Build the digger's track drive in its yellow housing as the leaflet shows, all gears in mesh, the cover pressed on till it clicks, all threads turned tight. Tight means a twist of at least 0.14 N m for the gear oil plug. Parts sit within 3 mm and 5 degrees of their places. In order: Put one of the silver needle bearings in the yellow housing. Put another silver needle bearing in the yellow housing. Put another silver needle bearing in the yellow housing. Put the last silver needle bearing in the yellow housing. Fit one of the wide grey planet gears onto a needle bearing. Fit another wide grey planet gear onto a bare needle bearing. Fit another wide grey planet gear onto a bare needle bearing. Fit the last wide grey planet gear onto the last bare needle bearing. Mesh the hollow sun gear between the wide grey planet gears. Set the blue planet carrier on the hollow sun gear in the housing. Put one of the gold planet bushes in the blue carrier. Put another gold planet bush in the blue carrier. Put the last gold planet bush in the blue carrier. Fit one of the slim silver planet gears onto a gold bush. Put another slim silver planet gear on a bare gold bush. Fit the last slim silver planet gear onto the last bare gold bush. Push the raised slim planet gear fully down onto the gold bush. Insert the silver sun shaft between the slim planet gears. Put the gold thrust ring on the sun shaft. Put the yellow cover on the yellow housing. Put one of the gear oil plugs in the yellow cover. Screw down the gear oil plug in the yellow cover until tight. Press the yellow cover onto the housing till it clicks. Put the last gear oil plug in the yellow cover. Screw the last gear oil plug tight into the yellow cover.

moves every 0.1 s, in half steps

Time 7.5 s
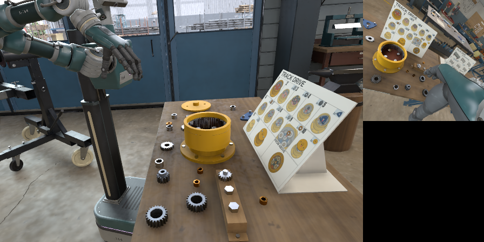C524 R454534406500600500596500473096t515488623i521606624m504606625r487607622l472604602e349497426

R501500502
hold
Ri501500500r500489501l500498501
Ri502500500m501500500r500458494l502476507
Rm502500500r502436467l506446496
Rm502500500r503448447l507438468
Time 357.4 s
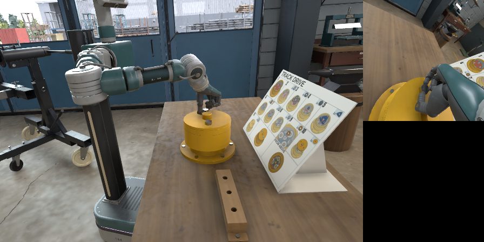C524 R519585447500600500557500582011t518529606i518565608m507544574r490540566l479539560e430538400

R499498503502486499500t500503498i501494497l500500499
R498500501499536498500t501514493i503485491m500500497r500500498l500500498
R497502499498574501500t502524486i505478484r500500497l500500497
R497500499498590501500t502524488m500500497r500500497
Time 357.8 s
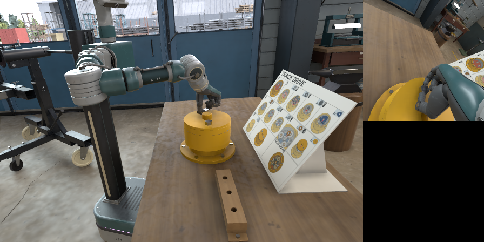C524 R519585448500600500570500572009t518530606i518563607m507544572r490540564l479539558e427538399

R497502499498590501500t503525485i506476483m500500497r500500497l501501497
R497502499497590499500m500500497r500500497
R497504499497590499500t502525485m500500497l501501498
R498504501497592499500m500500497r500500497l500500498e522490506
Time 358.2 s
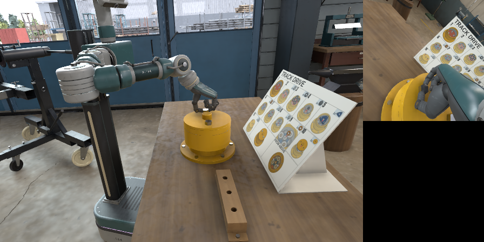C524 R519585447500600500599500516008t520531606i518563608m507544568r490540561l479540555e424536398

R498504501498598501500
R499504503498608501500t500524485m500500497r500501497l500500498
R497504503497614499500
R497504503497616499500t500523486i505477483m500500497r500501498l500501498e593502542
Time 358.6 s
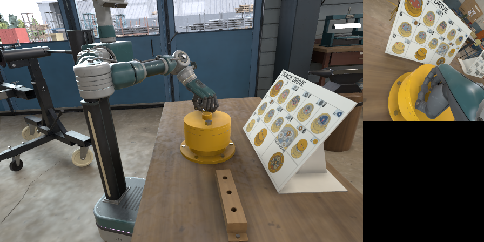C524 R518585448500600500584500445008t520531606i518563608m507544565r490540558l479540553e437535403

R497502503497596499500
R499502503498554501500
R499502503t501522486m500501499r500501499l500501499
hold
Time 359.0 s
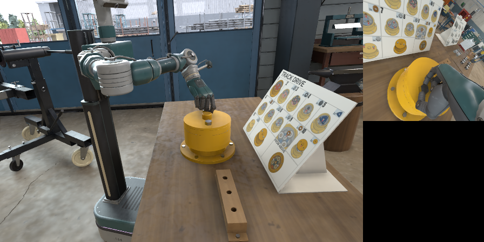C524 R518585448501600500552500415008t519531606i519563608m507544563r490541557l478541551e447535408

hold
Rt500513494i502486492
Rt500501500i500498500m500499500
R499504503t500499500i500501500r500499500
Rt500498500i500502500
Rt500497500i500503500
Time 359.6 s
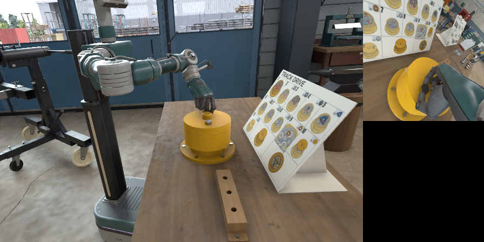C524 R518585448501600500552500415010t518530607i519564608m507544563r490541556l478542551e447535408

R498500501t500497500i500503500
Rt499495500i499504500m500500504r500499502l500499501
Rt499497500m500499506r500501505l501498505
Rm500498507r500500505l500498504
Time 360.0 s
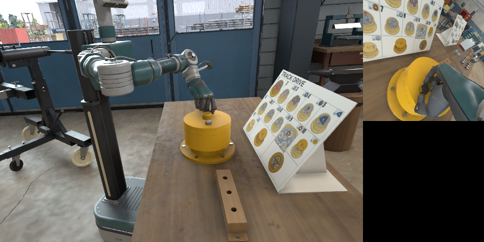C524 R518585448500600500552500415016t518525606i518568608m507543566r491540558l478541552e447535408

Rm500500506l501498506
R499500503500480500500m500501506r499501504
R500500500500438500500r499501504l501500504
R499500498500402500500l500500502e415496456
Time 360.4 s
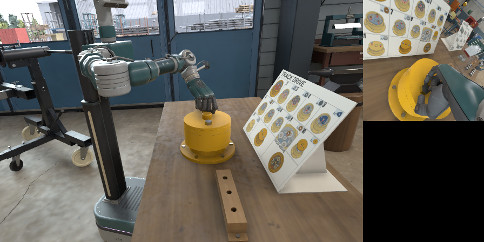C524 R519585448500600500567500426016t517525606i518569608m507543573r490541564l479539558e443535406

R499498498500386500500r500500502
R499498503502388499500i499500500r500499501
R502498504502396499500
R502498504502404499500r500499501
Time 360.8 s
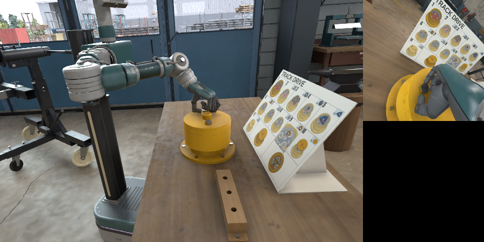C524 R518585447499600499600501494017t517525606i517569608m507544574r490541566l478539559e427535399

R501498502504410498500e474488492
R499498503504414498500
R500496504504416498500t500503500i500497500
R501498506502414499500t500505500i501495500
